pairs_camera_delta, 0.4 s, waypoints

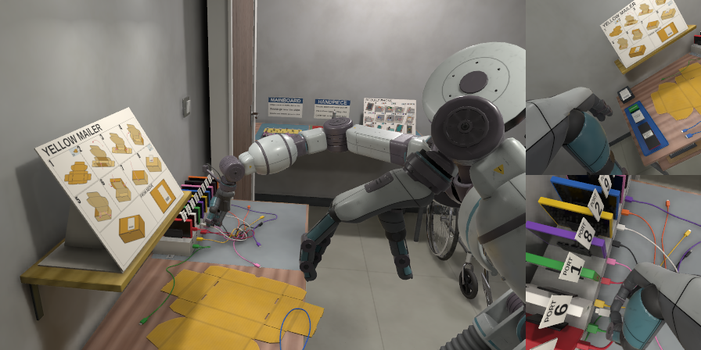R -210 203 1581, -42 86 -27, 16 37 92, 0, tips 24 48 134, 28 64 136, 9 54 88. L 145 141 626, -2 94 34, 100 4 -6, 119, tips 21 14 152, 30 -130 154, 6 -130 154. Base. Camera 825, 2 -94 -35

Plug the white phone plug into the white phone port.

R: position x=+0 y=-1 z=+2 rotation rx=+17.4 ry=+5.1 rz=-0.5 thumb thumb_x=+1 thumb_y=+5 thumb_z=-2 index index_x=+1 index_y=-5 index_z=-3 middle middle_x=+0 middle_y=+0 middle_z=+1 | L: position x=+0 y=+0 z=+0 rotation rx=+0.1 ry=+0.2 rz=+0.2 | base forward=+0 left=+0 turn_left=+0.0
